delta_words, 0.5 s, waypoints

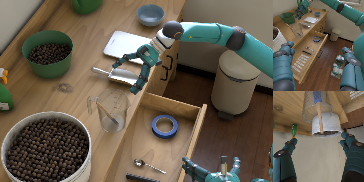R -15 1140 1046, -70 58 -41, 51 0 -86, 120, tips 0 -68 146, 12 69 147, -12 68 147. L 237 1061 646, -9 50 86, 100 2 9, 126, tips 0 75 145, 12 -74 147, -12 -74 147. Camera 1540, 2 76 65, 100 -2 0

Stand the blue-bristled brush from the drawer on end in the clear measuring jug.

R right 18 up 13 away 11 tipaway 2 tipright 3 open 6t500494499i500505500m500505500 L right 0
